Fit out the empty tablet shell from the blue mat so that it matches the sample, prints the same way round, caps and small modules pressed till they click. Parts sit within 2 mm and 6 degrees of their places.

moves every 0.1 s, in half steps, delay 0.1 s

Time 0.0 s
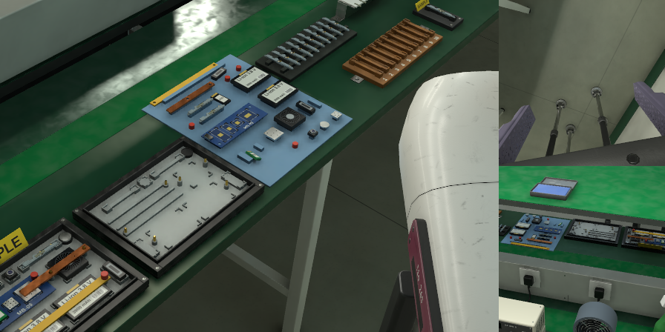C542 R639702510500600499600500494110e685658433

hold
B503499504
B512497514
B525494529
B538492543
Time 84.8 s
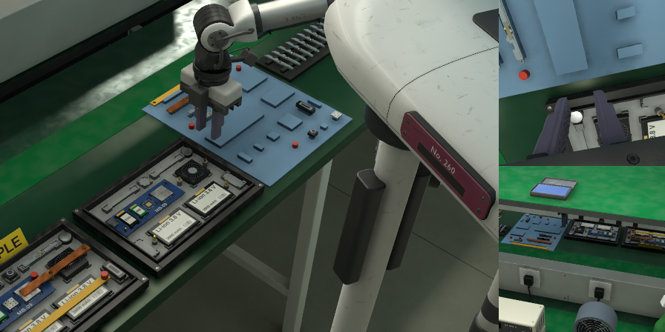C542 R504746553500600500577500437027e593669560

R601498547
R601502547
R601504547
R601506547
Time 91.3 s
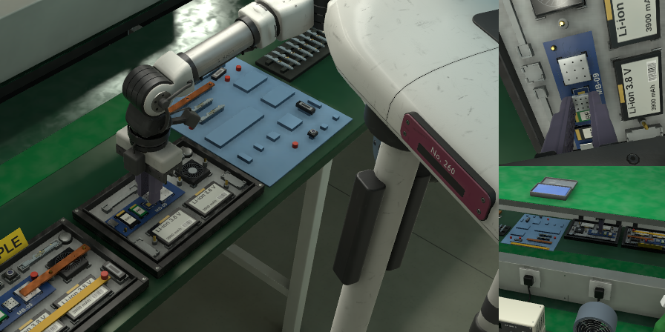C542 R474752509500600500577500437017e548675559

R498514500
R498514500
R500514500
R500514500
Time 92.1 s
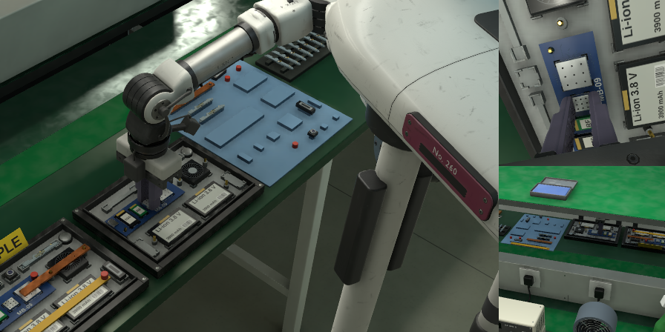C542 R474755508500600500577501437017e547677559

R500512500
R500502500
R500500500500500500500
hold
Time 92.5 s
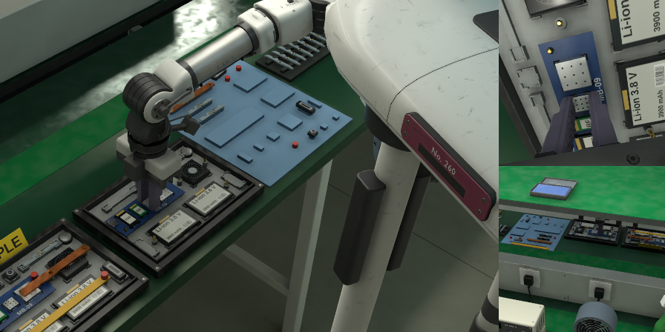C542 R474755508500600500577500436017e548677559

hold
R500500500500500500510
R500500500500500500504
R500492500
R500478500
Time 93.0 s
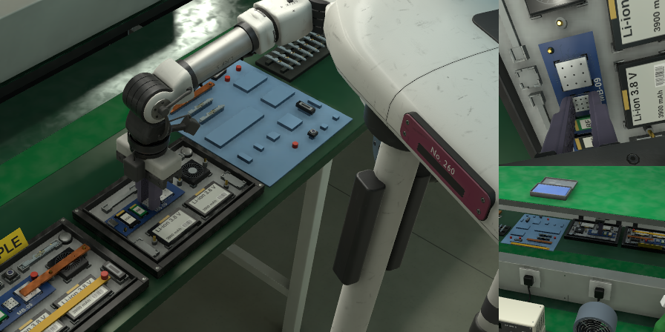C542 R474755508500600500577500436027e548676559

R513468509
R534462525
R559468543
R578478557
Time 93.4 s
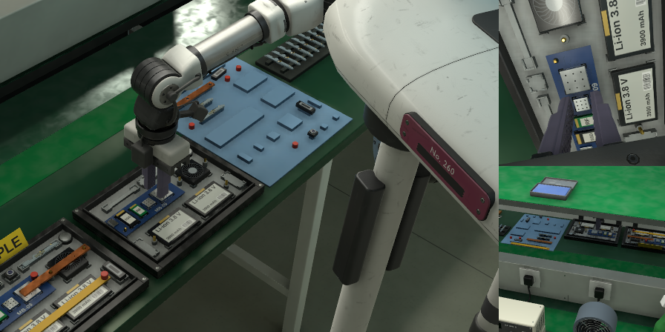C542 R480747513499600500577500436021e557672560

R587488563500498498500
R591494565
R591500565
R590502567
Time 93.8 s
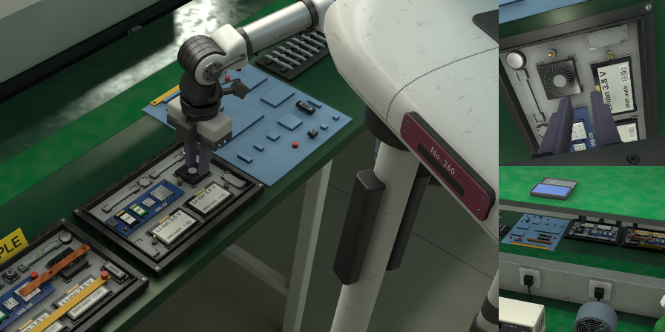C542 R499746527500600500578500437021e582669561

R590502567
R591504565500498500500e614502470
R591506565e612504463
R591506565
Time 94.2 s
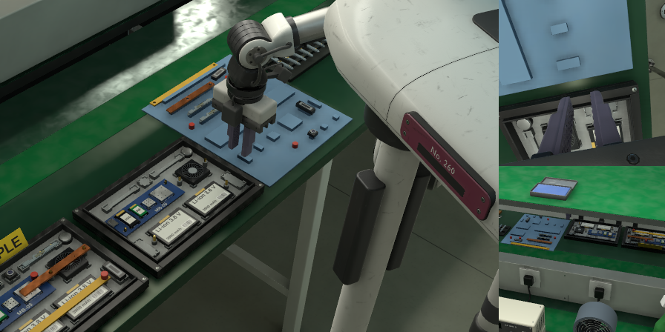C542 R518746541499600500578500438021e607669555

R590508567500500498500
R588508567
R587508565
R585508562500498498500
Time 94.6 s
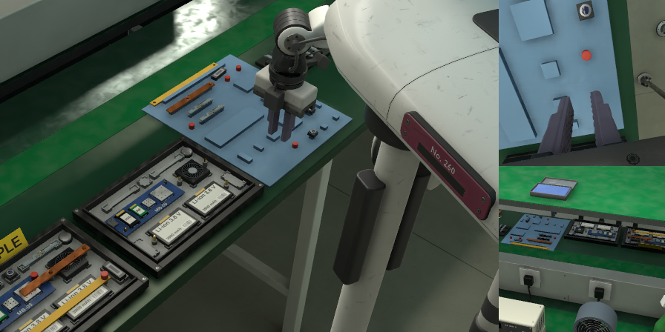C542 R537748555499600500578500438021e625668545

R576510556
R562508545
R541506531
R520502514
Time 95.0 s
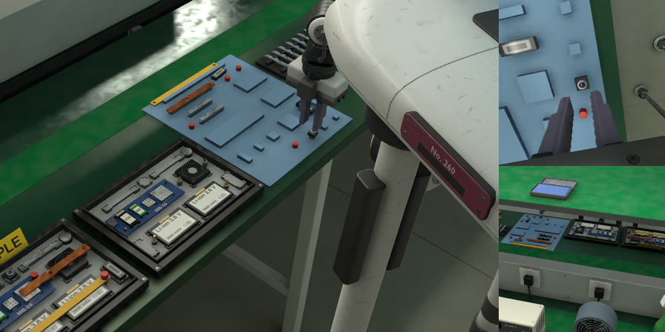C542 R550750565500600499579500438021e634668538

hold
hold
hold
R498508500500500500504
R498518500
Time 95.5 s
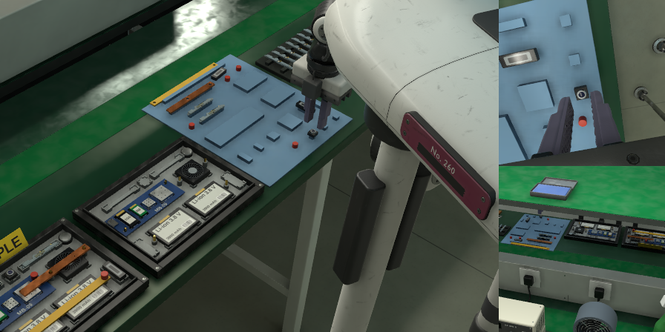C542 R551750565500600500579500438021e634669537

R500520500
R500518500
R500514500
R500512500
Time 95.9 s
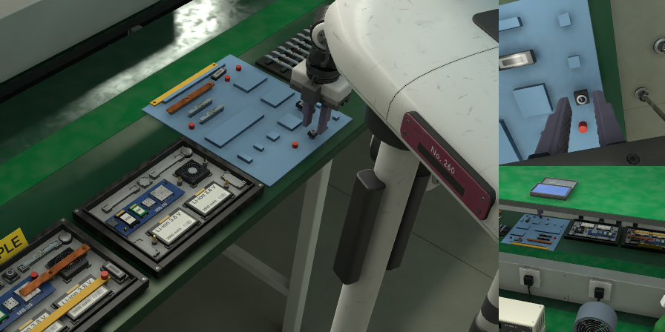C542 R551754565500600500579500438025e634671538

R500512500
R500512500
hold
hold
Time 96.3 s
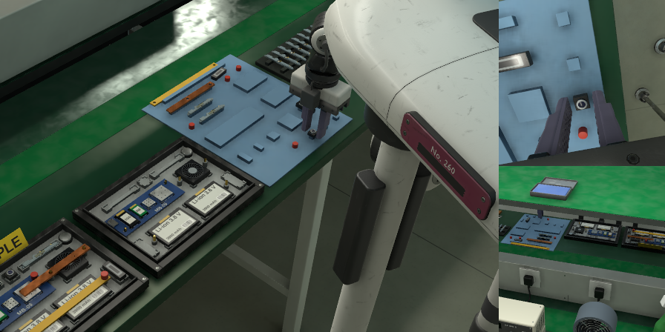C542 R551756565500600500579500439025e634672538

hold
R500500500500500500475
hold
hold
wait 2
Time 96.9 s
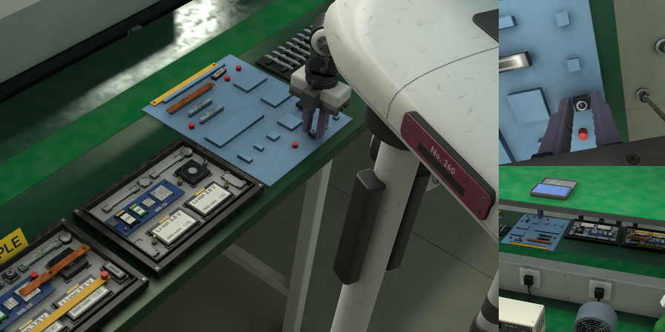C542 R551756565500600500579500438015e634672538

hold
R500490500
R500474500
R487462493
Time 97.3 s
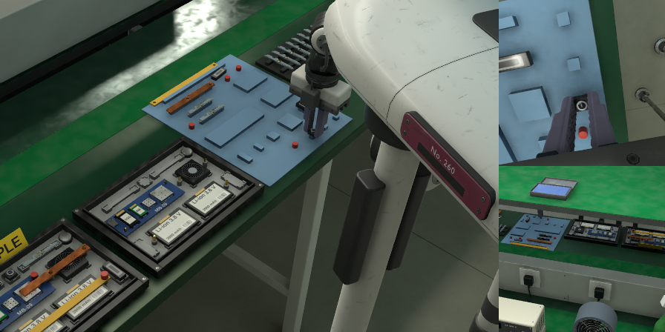C542 R551754565500600500579500438015e634670538

R465460481
R439468467
R421478459e448498543
R410488453
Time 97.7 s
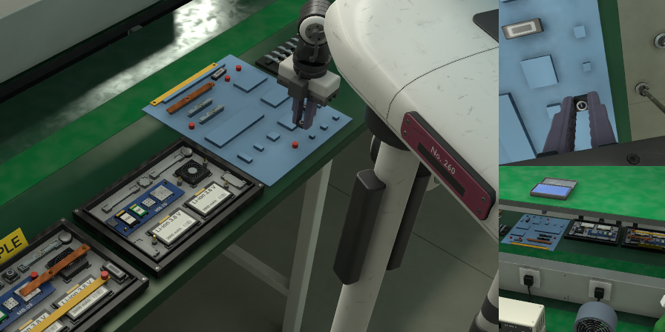C542 R539747559500600500579500438015e626667544

R406494452500502502500
R406496452
R406500452
R406502452
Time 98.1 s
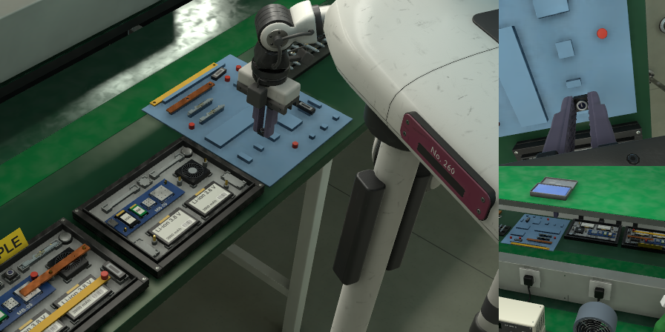C542 R520746549500600500578500438015e608668554

R406504452
R406504450
R406506450
R406506450500502500500
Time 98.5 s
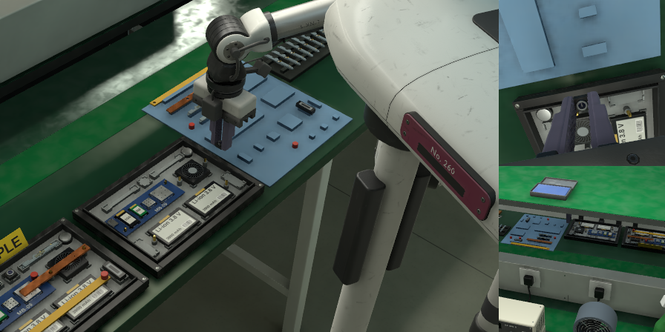C542 R500747539500600500578500438015e586669561

R406506452
R408506453
R411508453500500502500e401520496
R422508460
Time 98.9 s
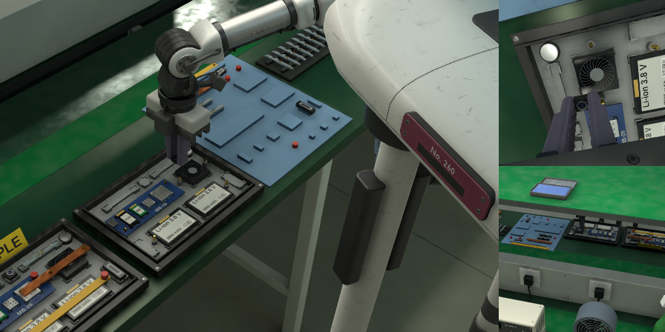C542 R480749528501600500578499437015e563672561

R435508466
R458506477
R482502490
R496500499
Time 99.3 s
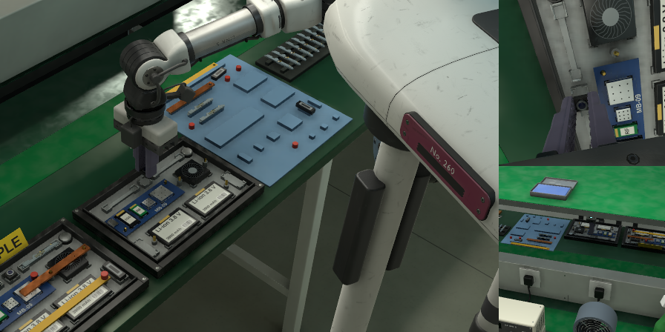C542 R471750523500600500578500437015e553674560

hold
hold
R500510502
R500518502
R500522502500502500500
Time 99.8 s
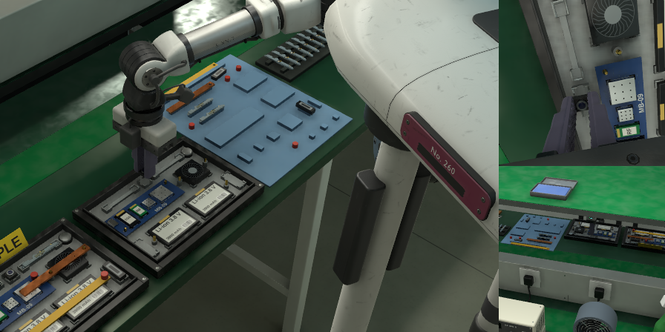C542 R471752523500600500578500437015e552675560

R500520500
R500516500
R500514500
R500514500
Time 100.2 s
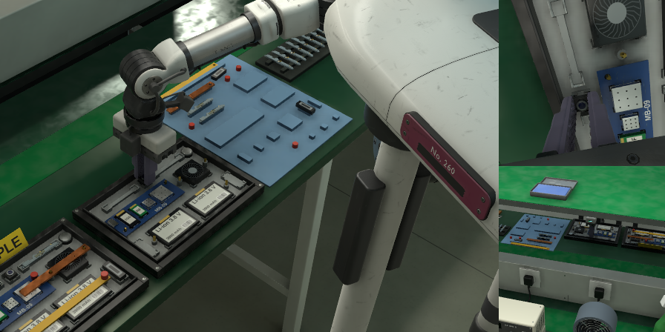C542 R471755523500600500577500436015e552677560

R500516500
R500522500
R500526502
hold
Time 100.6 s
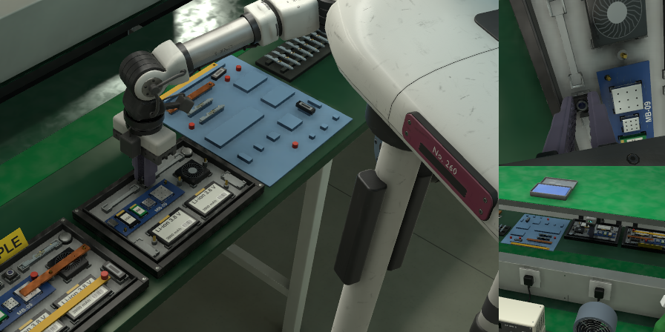C542 R471756523500600500577500436015e552677560

R500524502
R500514502
R500504500
R500502500
hold
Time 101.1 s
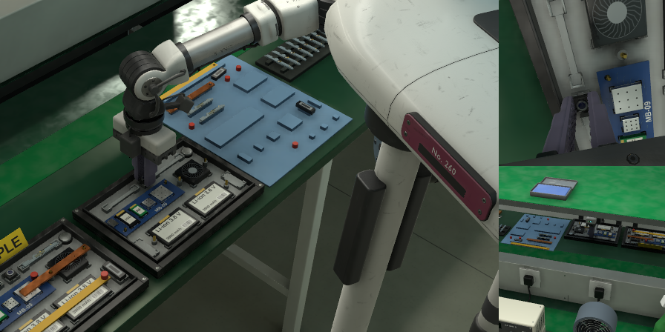C542 R471756523500600500577499436015e552677560

hold
R500498500
R500494500
hold
hold
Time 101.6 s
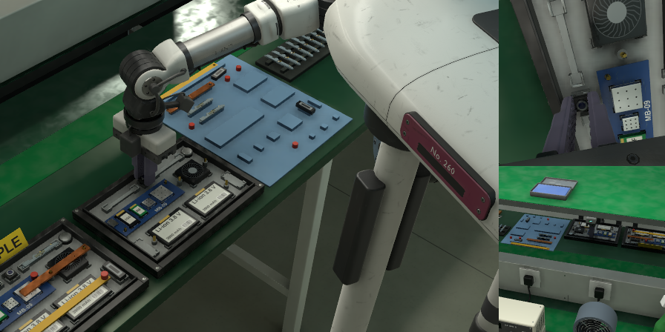C542 R471755523500600500577500436015e552676560

hold
R500502500
R500506500
hold
hold
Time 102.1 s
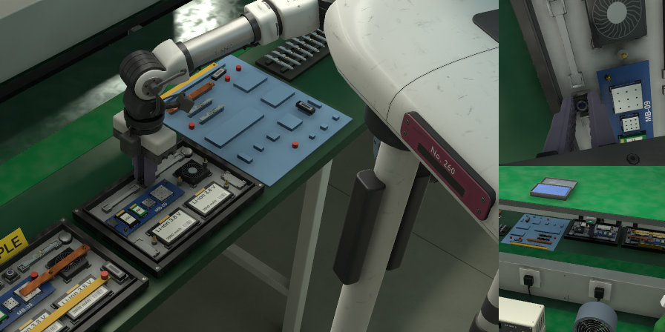C542 R471755523500600500577500436015e552677560

hold
R500502500500500500510
R500502500500500500505
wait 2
R498494502
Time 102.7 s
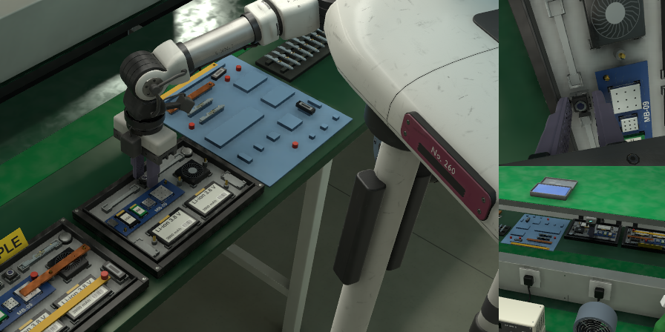C542 R471755523500600500577500436020e552677560

R498482500
R500478500
R500488500
hold
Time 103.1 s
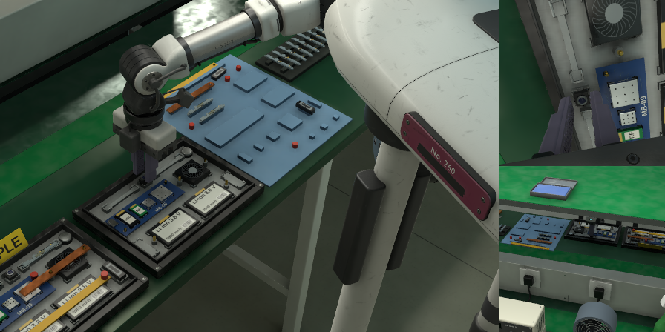C542 R471752523500600500577500436020e552675560

hold
R500500500500500500480
hold
hold
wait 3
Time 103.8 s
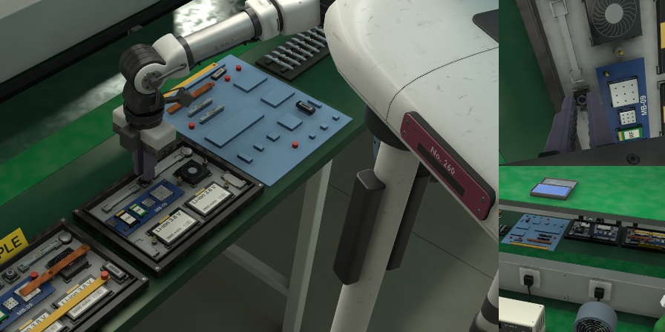C542 R471752523500600500577500436000e552675560

hold
hold
R500504500
R500510500
R500516500
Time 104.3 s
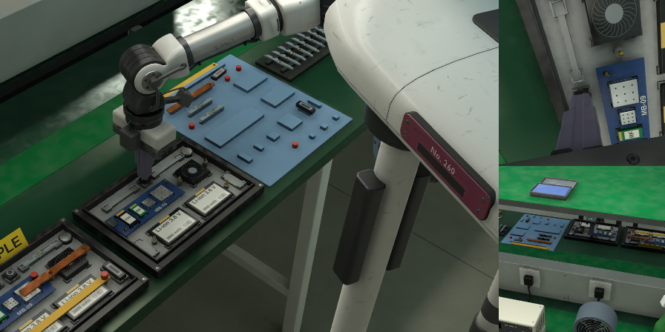C542 R471753523500600500577500436000e552675560

R498518500
R500522500
R500530500
R500534500
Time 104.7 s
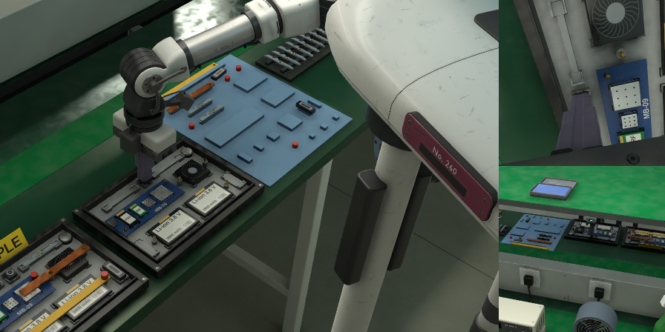C542 R471754523500600500577500436000e552676560

hold
R500524500
R500506500
R500498500
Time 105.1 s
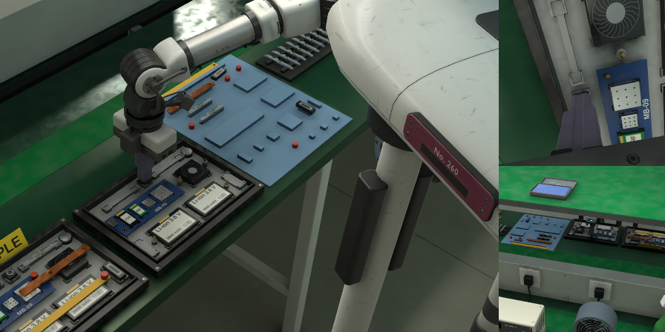C542 R471754523500600500577500436000e552676560

R498496500
hold
hold
hold
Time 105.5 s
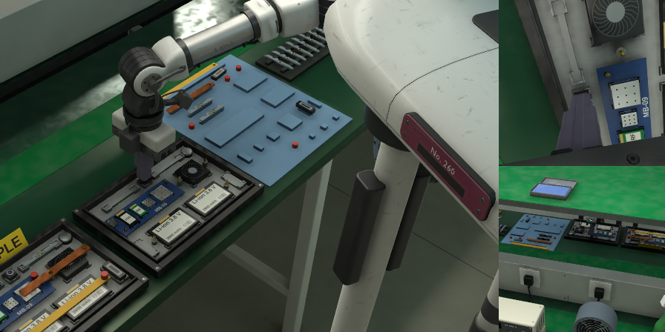C542 R471753523500600500577500436000e552676560

R502490500500500500518
R503480505
R515470526
R530468553
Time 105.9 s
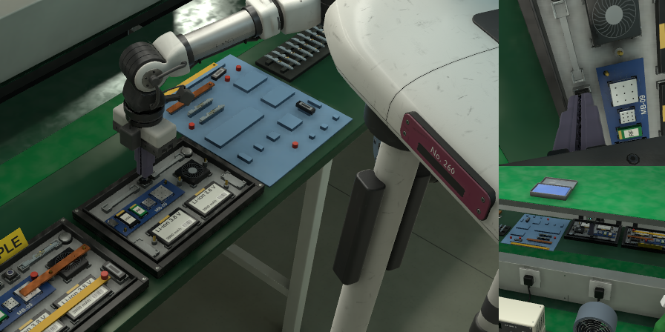C542 R472750525500600500577500436016e554673560

R545478581
R552490594
R555500601500498500500
R555504601
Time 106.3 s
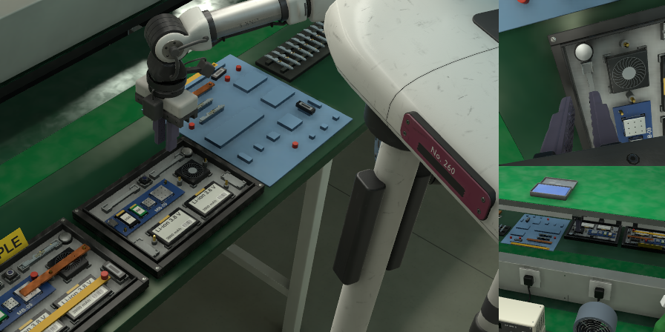C542 R482747544500600500577500437018e570672562

R557508603
R557510601
R553512599
R551514592
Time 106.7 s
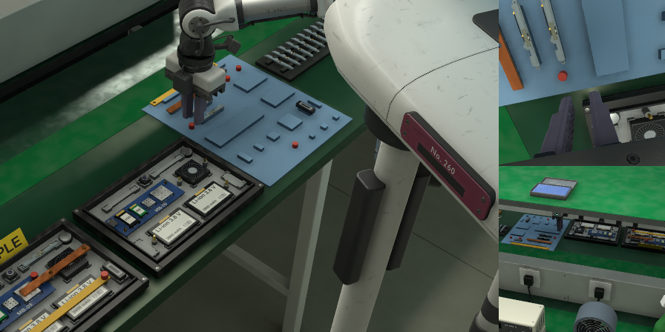C542 R493749565500600499578500437018e583673562

R543512578
R533510560
R518506534
hold
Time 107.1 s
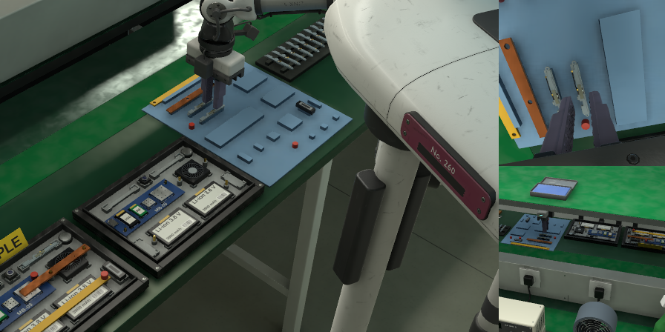C542 R500751578500600499578500437018e588674561

hold
hold
hold
hold
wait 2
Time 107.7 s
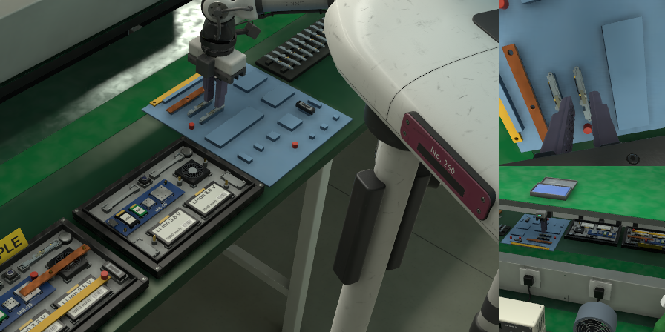C542 R500751578500600500578500437018e588674561

R500514498
R500528498500502500500
R500530500
R500522500
R500514500
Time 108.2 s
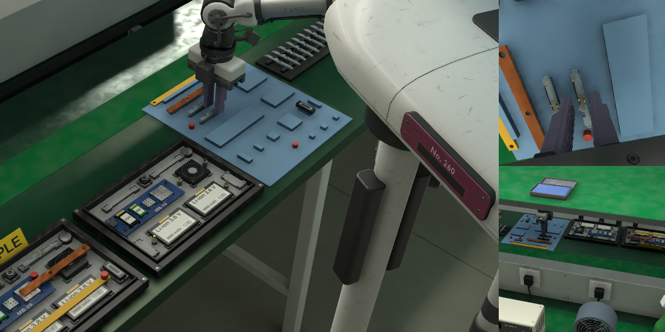C542 R500756578500600499577500436018e588677561

R500510500
hold
hold
hold
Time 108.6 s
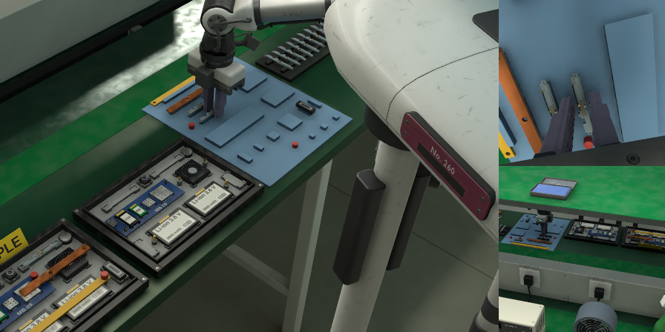C542 R500757578500600500577500436018e588678561

R500500500500500500494
hold
hold
R500500500500500500496
hold
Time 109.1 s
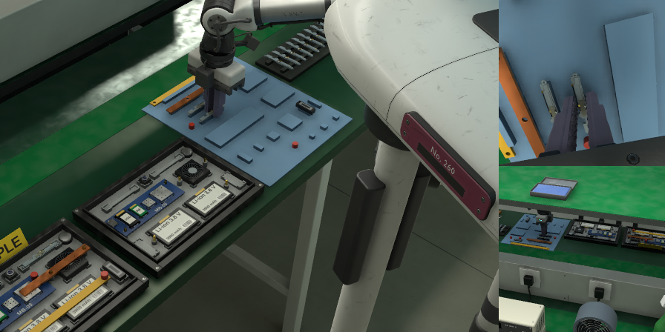C542 R500757578500600500577500436009e588678561

R500500500500500500497
hold
hold
R500490500
R500474500
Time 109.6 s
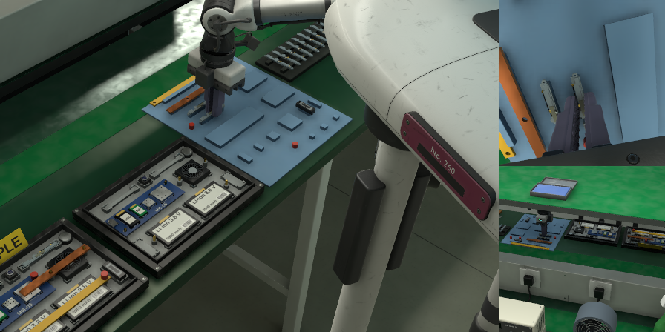C542 R500757578500600500577500436008e588677561

R494462489
R482458468e492486500
R466464444
R456476426
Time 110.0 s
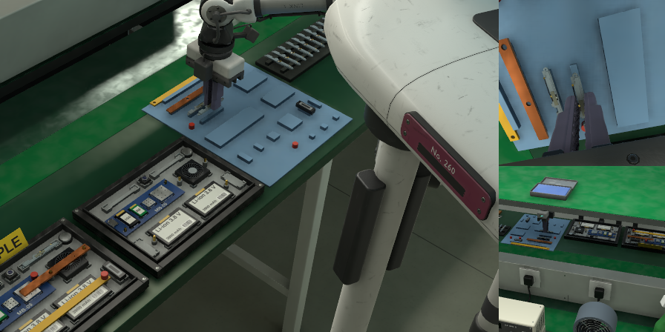C542 R498749574500600500577500436008e586674561

R450488416
R447494412
R447498412
R447502412
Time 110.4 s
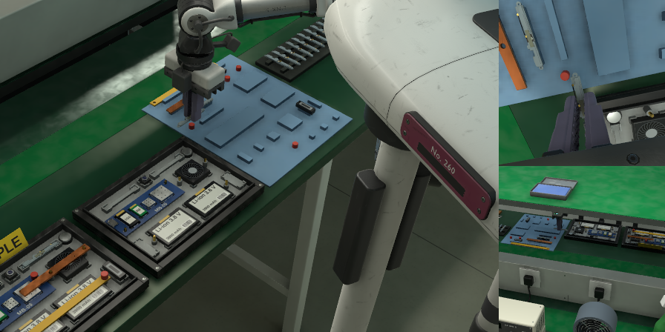C542 R488747556500600500577500436008e575672562

R448504412
R448506412
R447506412
R447508412
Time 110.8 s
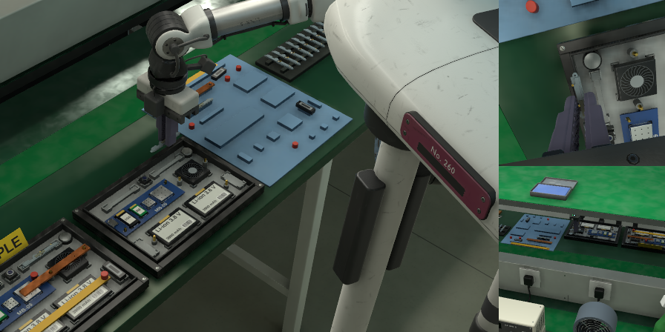C542 R477748537500600500577500436008e561673561

R448510414
R450510416
R456508426
R465508440
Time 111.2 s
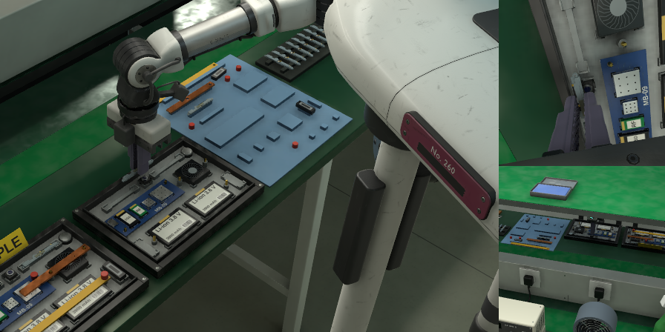C542 R466750519500600500577500436008e545674558

R477506461
R489504482
hold
hold
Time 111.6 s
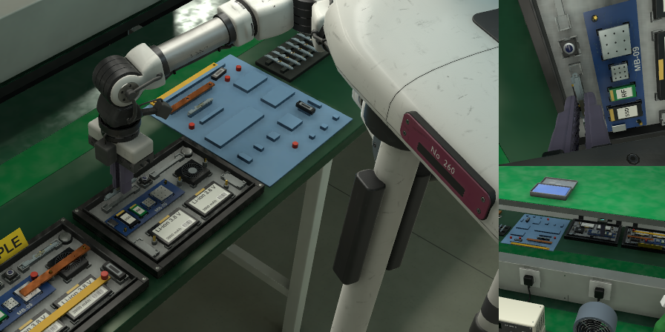C542 R462751512500600500577500436008e540675556

hold
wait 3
R502500502
hold
hold
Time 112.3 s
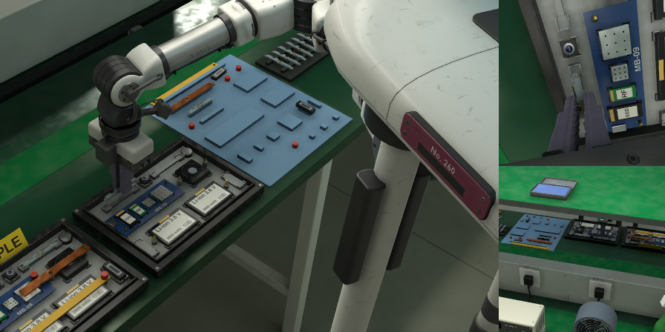C542 R462751513500600500577500436008e540675556

hold
R500510500
R500518502
R498522502
R498518502
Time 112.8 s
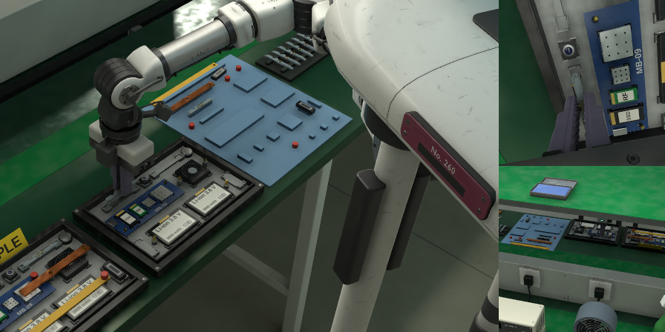C542 R462753513500600500577500436008e540676556

R500514500
R500512500
R500508500
hold
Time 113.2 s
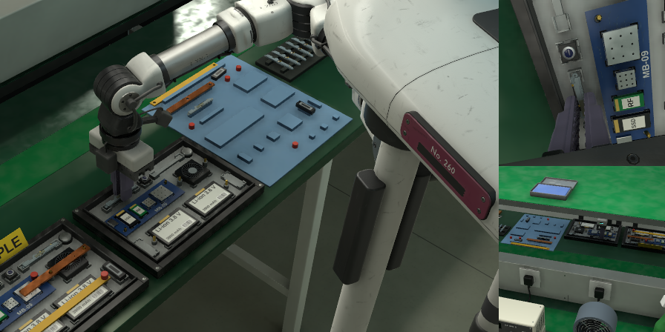C542 R462756513500600500577500436008e540677556

hold
R500498500
R500490500
R500484500
R500482500
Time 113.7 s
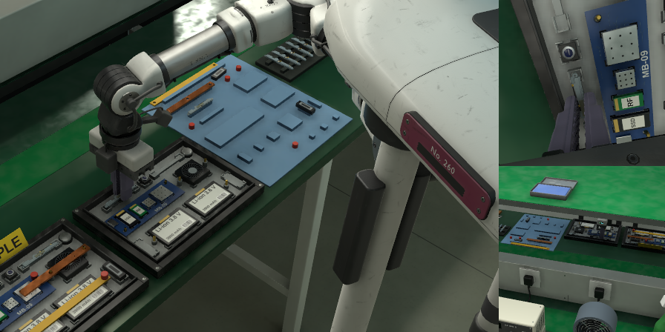C542 R462755513500600500577500436008e540676556

R500488500
hold
hold
hold
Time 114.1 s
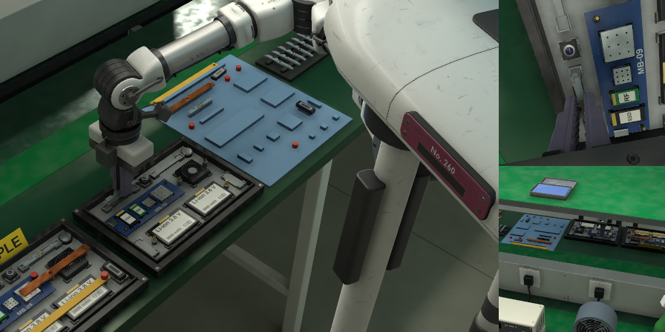C542 R462753513500600500577500436008e540675556

R500504500
R500508500
R498512500
R498512500
R500514500
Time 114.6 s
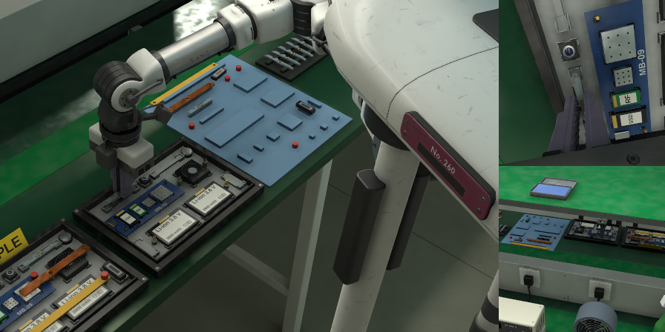C542 R462754513500600500577500436008e540677556

R500512500
R500508500
hold
hold
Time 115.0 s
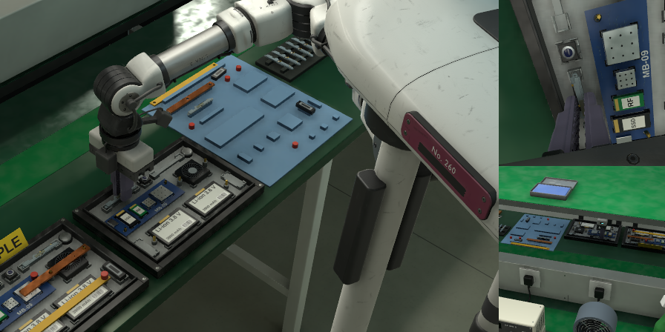C542 R462756513500600500577500436008e540677556

R500498500
R500490500
R500482500
R500482500
R500488500
